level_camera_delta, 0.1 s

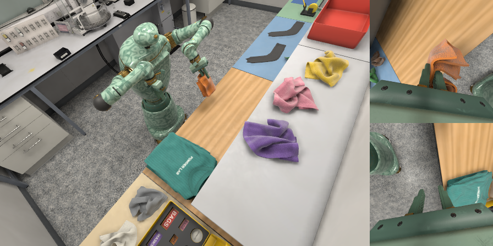R -252 824 765, 21 97 -15, 78 -26 -57, 34. L 40 836 919, 47 83 -30, -86 51 6, 9. Base. Camera 1054, -10 82 56, 99 12 0

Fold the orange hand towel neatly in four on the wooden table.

R500500500 L508506497498489513491 B500500500
